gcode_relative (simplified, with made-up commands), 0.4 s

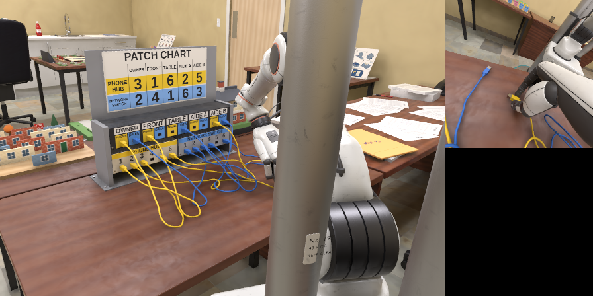R 581 -166 22, 2 -19 -98, -99 -10 0, 3, tips 21 48 177, 23 84 178, 9 62 106, -14 57 94, -30 56 85. Base. Camera -304 305 508, 90 -26 -36, -27 -96 2

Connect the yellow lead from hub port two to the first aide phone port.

G91 G1 X-1.7 Y0.2 Z-2.7 A0.0 B0.0 C0.0 S0.0
M100 (thumb) 0.6 11.7 -2.7
M100 (index) 0.9 -7.9 -2.5
M100 (middle) 0.0 -0.9 -5.0
M100 (ring) 0.1 0.0 -4.0
M100 (little) 0.1 -0.1 -4.0
